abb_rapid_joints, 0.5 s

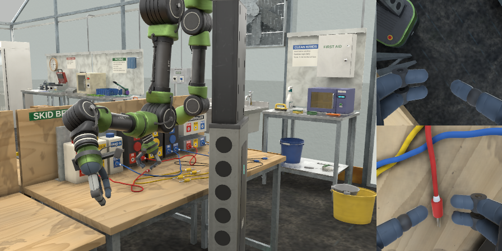R joints 9 -6 82 -8 -106 -15, 366 -273 25, 16 1 -99, 98 11 16, 27, tips 0 -22 130, 12 22 130, -12 22 131. L joints 75 -1 104 -35 -80 -146, 98 621 203, -24 -11 -97, -42 91 0, 27, tips 0 23 130, 12 -22 131, -12 -21 131. Torso joints 830. Base. Camera -368 1404 546, 29 -95 -16, -96 -29 0
T_ROB_R: MoveAbsJ [8.6,-5.9,82.2,-8.1,-106.2,-14.8], vmax, fine, tool0;
T_ROB_R: g_MoveTo 27.2;
T_ROB_R: Set_thumb [0.0,-22.4,129.8];
T_ROB_R: Set_index [11.5,21.8,130.4];
T_ROB_R: Set_middle [-11.5,22.1,130.5];
T_ROB_L: MoveAbsJ [74.7,-0.9,104.5,-35.1,-79.7,-146.4], vmax, fine, tool0;
T_ROB_L: g_MoveTo 27.1;
T_ROB_L: Set_thumb [0.0,22.6,129.8];
T_ROB_L: Set_index [11.5,-21.8,130.8];
T_ROB_L: Set_middle [-11.5,-21.3,130.9];
Set_torso [829.6];
Set_base [0.0,0.0,0.0];

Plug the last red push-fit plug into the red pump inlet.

T_ROB_R: MoveAbsJ [8.7,-5.3,79.9,-7.9,-104.5,-14.6], vmax, fine, tool0;
T_ROB_R: g_MoveTo 27.1;
T_ROB_R: Set_thumb [0.0,-22.3,129.9];
T_ROB_R: Set_index [11.5,21.5,130.3];
T_ROB_R: Set_middle [-11.5,21.8,130.4];
T_ROB_L: g_MoveTo 27.3;
T_ROB_L: Set_thumb [0.0,22.5,130.0];
T_ROB_L: Set_index [11.5,-22.1,130.4];
T_ROB_L: Set_middle [-11.5,-21.4,131.2];
Set_base [0.0,-0.1,0.0];
